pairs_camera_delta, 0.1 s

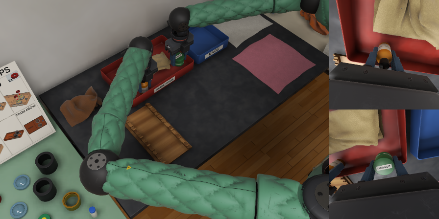R 58 -207 1407, 0 59 81, 78 -51 37, 49. L -84 -93 1369, 0 59 81, 78 -51 37, 35. Base. Camera 1091, 0 -59 -81

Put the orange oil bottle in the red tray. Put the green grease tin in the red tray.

R: position x=+0 y=+1 z=+1 rotation rx=+0.0 ry=-0.1 rz=+0.0 grip=-7 | L: position x=+1 y=+0 z=+0 grip=+23 | base forward=+0 left=+0 turn_left=+0.0
